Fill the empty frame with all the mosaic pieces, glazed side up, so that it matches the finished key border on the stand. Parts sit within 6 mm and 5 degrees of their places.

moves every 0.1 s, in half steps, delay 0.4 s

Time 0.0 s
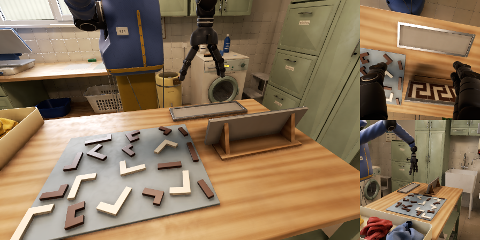C531 R526547424499600500595500530152t500408677i515590678m485590678e422423413

R501498504
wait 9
B500500505
B500500518
B500500535
B500500549
B500500560
B500500565
R500498502 B500500565
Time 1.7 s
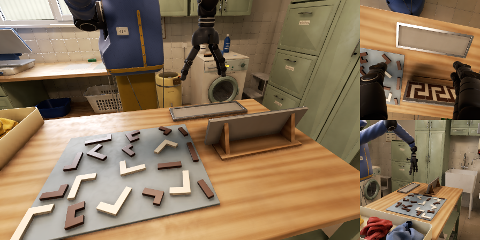C531 R529547426500600500595500533152t500408677i515590678m485590678e426423413

B500500558
B500500547
B500500533
B500500516
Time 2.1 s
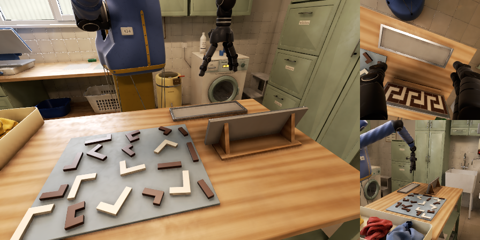C531 R550547447499600500588500548152t500408677i515590678m485590678e450423417

hold
hold
R493498493500502500500t500503500i500497500m500497500
R487498482500504500500t500512500i500489500m500489500
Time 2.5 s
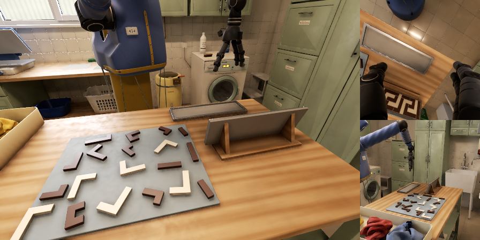C531 R565547466499600500580501560152t500408677i515590678m485590678e471423423

R477500467500506500500i500488500m500488500
R469504454500508500500t500510499i500489499m500489499
R461508443500508500500t500508499i500490499m500490499e460506460
R456510434500510500500t500507500i500489500m500489500e453506457
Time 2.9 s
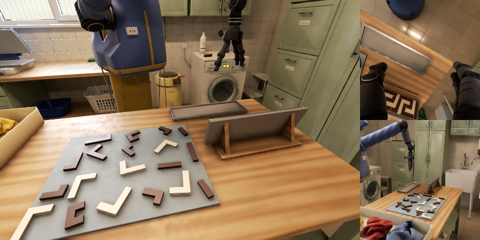C531 R565547467499600500580501560152t500409677i515590678m485590678e471423423

R451512431498512500500t500506500i500488500m500488500e448510453
R451516431498512500500t500506500i500487500m500487500e451514455
R455516430500512500500t500507500i500488500m500488500e451514457
R455516432500512500500t500508500i500488500m500488500e451514459
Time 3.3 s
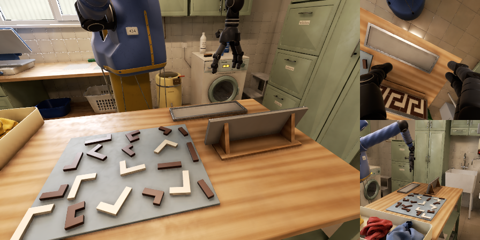C531 R559548457499600500583500556130t500422677i515575678m485575678e464424415

R453516430500512500500t500508500i500488500m500488500e450516461
R453516430498512500500t500509500i500488498m500488498e450516463
R453518432498512500500t500509500i500488493m500488493e452518465
R453518432500512502500t500510500i500488487m500488487e452518467
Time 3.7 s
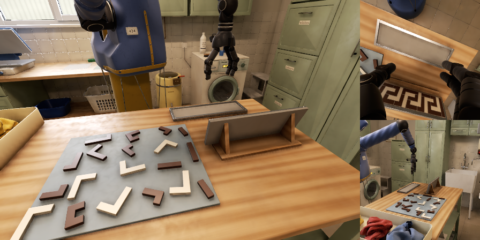C531 R548552441500600500588500548107t500430677i515560678m485560678e452426405

R453518432500512502500t500510500i500487484m500487484e451518469
R455518432498512500500t500510498i500489488m500489488e451518469
R455518432498512500500t500512491i500490494m500490494e451518471
R453518432498512500500t500512486i500490498m500490498e451518473
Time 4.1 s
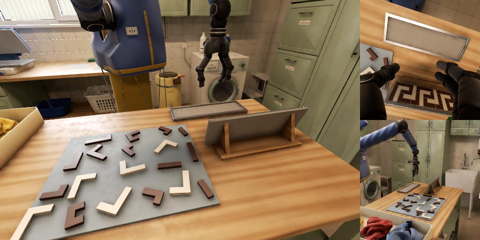C531 R538556426500600500592500540083t500440677i515546676m485546676e440429397

R453516432500512500500t500512484i500489500m500489500e449520473
R455516432500512500500t500511489i500495500m500495500e452520475
R455518430498512500500t500509495i500495500m500495500e454520479
R453518432498512500500t500507499e455520481
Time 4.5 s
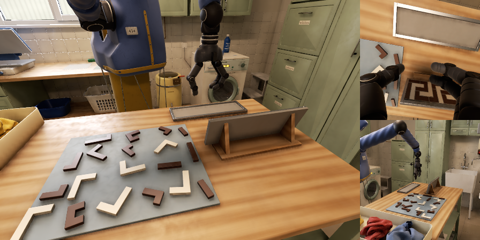C531 R528560410500600500595500532055t500453674i515531660m485531660e429432390

R453518432498512500500t500505500e455520481
R455516432498512500500t500505500e459520482
R453518430500514500500e459522482
R453518432500512500500t500506497i500496498m500496498e459522484
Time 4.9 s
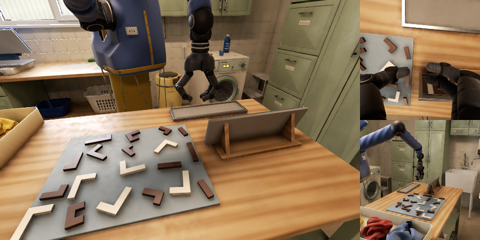C531 R518565395500600500597500523032t500468659i515522660m485522660e417435385

R453518432498512500500t500501500i500499500m500499500e461522486
R453518432498512500500t500505498i500496498m500496498e464522487
R453518432498512500500t500502501i500502501m500502501e461528486
R453518430498512500500t500502501e456550478
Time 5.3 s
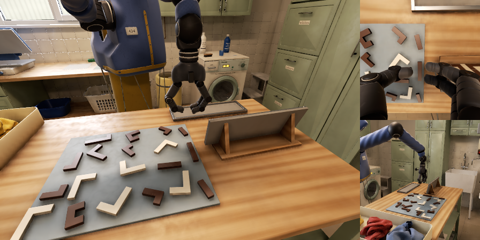C531 R508569379500600500599500514024t500474659i515520660m485520660e407439381

R453516432500512500500e456554478
R453518430500512500500e466534487
R453518430498512500500
R453516432498512500500
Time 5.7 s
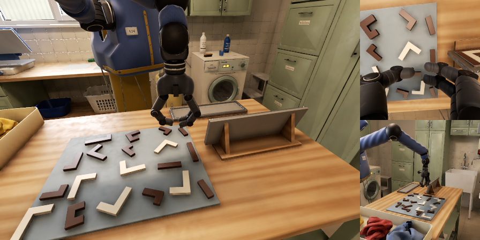C531 R498574364500600500600500505017t500478657i515517659m485517659e398443379

R456516434498512500500
R453516432498512500500
R453516430498512500500e485520494
R453516430498512500500e489518496
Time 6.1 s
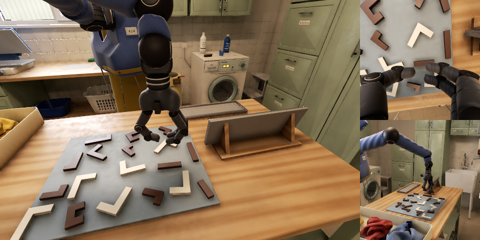C531 R488578348500600500600500496019t500478658i515520660m485520660e389450375

R453516432498512500500e485534492
R454516434500512500500e482552489
R459514441500512500500
R464514451498512500500
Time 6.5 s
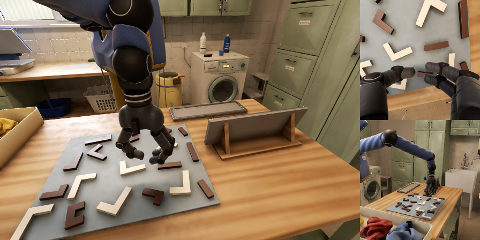C531 R478582333500600500599500487019t500478658i515520660m485520660e384455374

R476508463498510500500
R482506476498506500500
R490506487
R495504495
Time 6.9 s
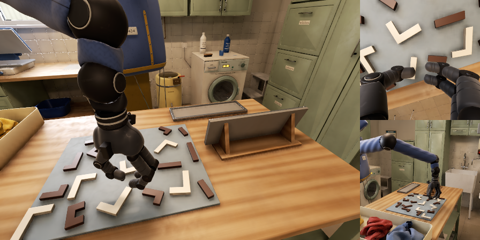C531 R468587318500600501598500478019t500478658i515520660m485520660e380462373

R500500500
hold
hold
hold
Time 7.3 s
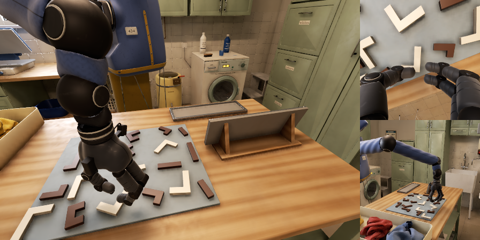C531 R464589311500600500596500473019t500478658i515520660m485520660e379464372

hold
R501494504
R503492506
hold
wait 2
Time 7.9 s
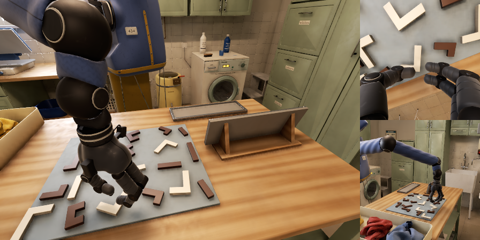C531 R463590311500600500596500473019t500478658i515520660m485520660e379465372

R491516507
R486534512500500502500
R487540510
R497532507e510522497
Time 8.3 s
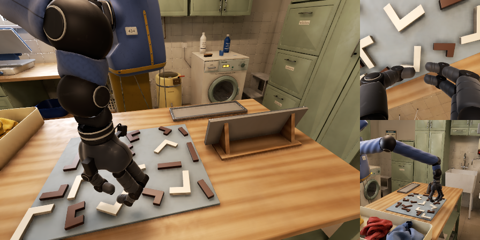C531 R464589311500600500596500473019t500478658i515520660m485520660e379464372

R499524504e512514498
R501516504
R500510502
R500506502
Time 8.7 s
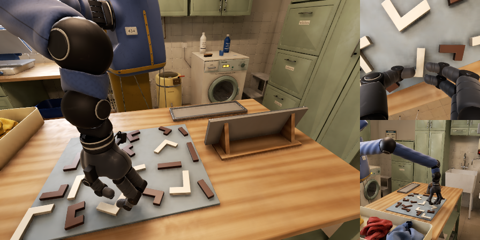C531 R462596313499600500596501473019t500478658i515520660m485520660e379468372

hold
hold
Rt500504500i500496500m500496500
Rt500505500i500495500m500495500
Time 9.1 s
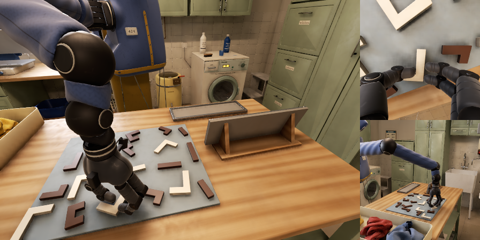C531 R462600313499600500596501473019t500478658i515520660m485520660e380469371

Rt500505500
Rt500504500i500495500m500495500
Rt500500499i500499499m500499499
Rt500502498i500498499m500498499
hold
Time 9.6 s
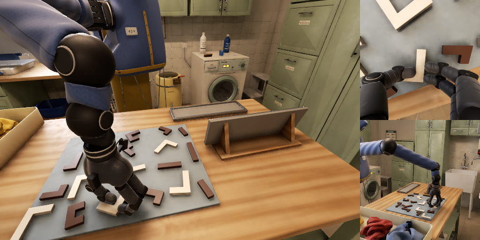C531 R462601313499600500596501473014t500481659i515518660m485518660e380470371

Rt500504498i500497499m500497499
hold
Rt500505498
Rt500505497i500496498m500496498
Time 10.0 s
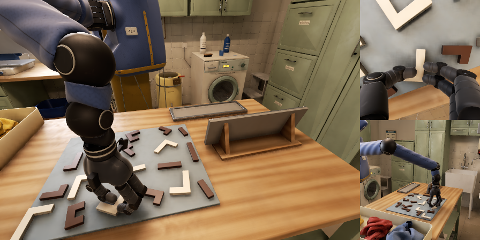C531 R462600313499600500596501473012t500481659i515516660m485516660e380470371

hold
R499492504
R499484508
R501474518498498500500
R505468532500496500500
R512464553500494500500
R521466574500492500500
R537472596500490500500e496484503
R549476608500490500500e512482502
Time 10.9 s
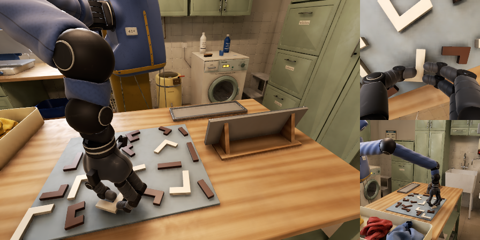C531 R461598314499600500597501474012t500482659i515516660m485516660e378468372

R557480613502492500500e524490500
R561484612502492500500e532498499
R567486607502492500500e544496499
R569490607502492500500e553496500
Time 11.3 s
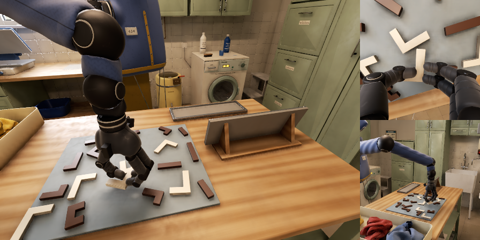C531 R466592329500600499598500479012t500481659i515516660m485516660e374464372

R573490606502490500500e561498501
R574490604500490500500e567500502
R576490600500492500500e574498505
R578492601502492500500e578502506
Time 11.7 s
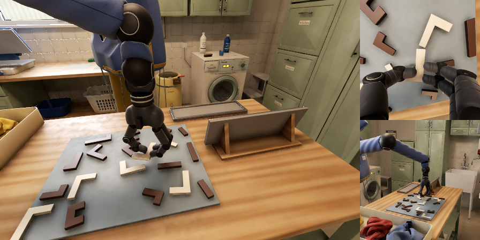C531 R479589352500600499599500485012t500481659i515516660m485516660e380461373

R578494600502492500500e582504510
R582494599502490500500e587504513
R583494597502490500500e590504517
R583494595500492500500e592506520
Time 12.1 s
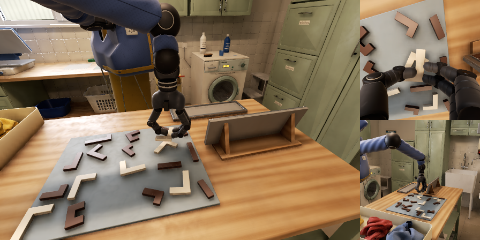C531 R495588374499600499600500492012t500482659i515516660m485516660e395459374

R583494595500492498500e593506524
R585496592500490500500e593506528
R587496592502490500500e596508534
R589498594502492500500e599510540
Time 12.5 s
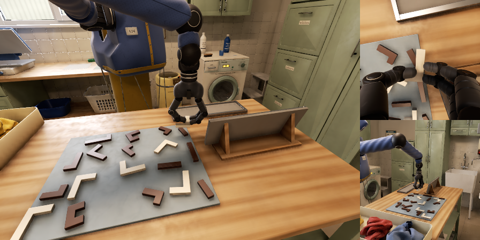C531 R512587395499600500600501499012t500482659i515516660m485516660e414459377

R588498588500492498500e598510544
R590498590500492498500e596510548
R592498587500492498500e595512552
R594498587500490498500e596514558
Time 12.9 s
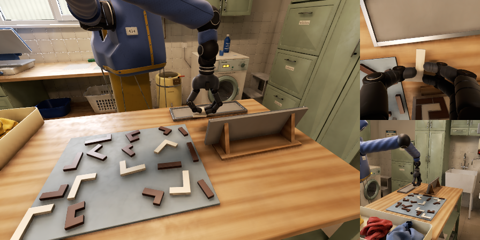C531 R531587415499600500600501506012t500482659i515516660m485516660e436459384

R593500583500490500500e595514565
R591504579500492500500e591518567
R583506570500492498500e581518565
R571506558500492498500
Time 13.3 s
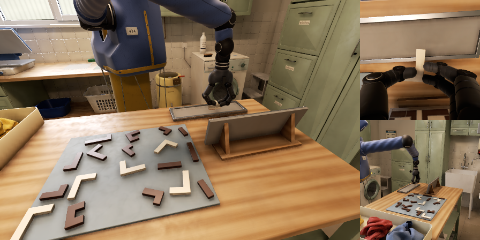C531 R550587434499600500599501512012t500482659i515516660m485516660e457460395

R555508542500494498500
R541510528500496498500
R522510515
R509510509
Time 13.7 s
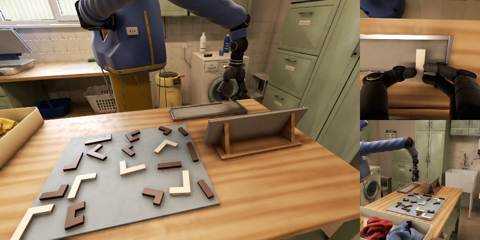C531 R570588450499600500598501518012t500482659i515516660m485516660e477463409

hold
hold
hold
hold
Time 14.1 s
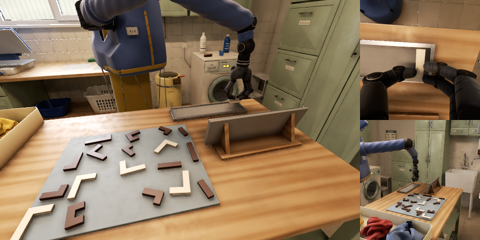C531 R579591456499600500598501522012t500482659i515516660m485516660e485466417

hold
R498500500
hold
hold
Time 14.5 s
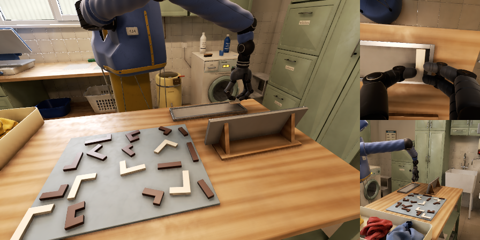C531 R579591457500600500598500522012t500482659i515516660m485516660e485467417

hold
R494508499498498500500
R491520495
R493520497
R498510500
R500506502
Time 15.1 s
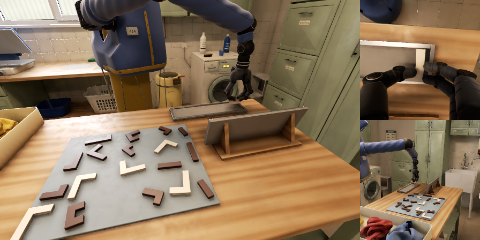C531 R579592457500600500598500521012t500482659i515516660m485516660e485467417

R498506502
R498504502
R500504502
R500508502e507508505
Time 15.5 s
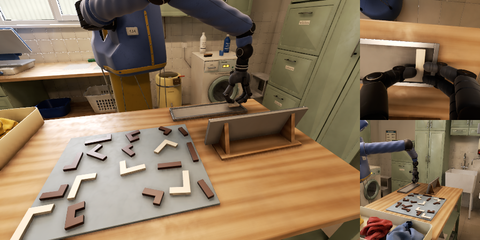C531 R578596456500600499597501522012t500482659i515516660m485516660e485469416

R500512502e509506509
Re505508503
R498500502
R498496502500500500500
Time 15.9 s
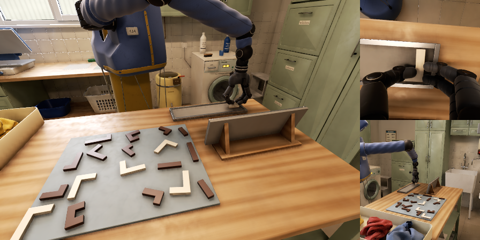C531 R578597456500600499597501522012t500482659i515516660m485516660e485470416

hold
hold
R500498502
Rt500503498i500498499m500498499
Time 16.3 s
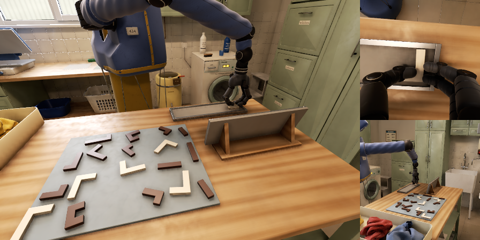C531 R578599456500600499597501522012t500482659i515516660m485516660e486471416

Rt500499500i500499500m500499500
Rt500498500i500502500m500502500
Rt500497500i500503500m500503500
Ri500504500m500504500
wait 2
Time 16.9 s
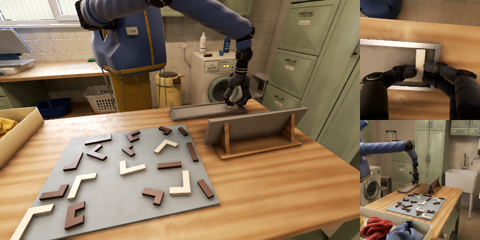C531 R578599456499600499597501522012t500481659i515516660m485516660e486471416

hold
hold
hold
R492484499
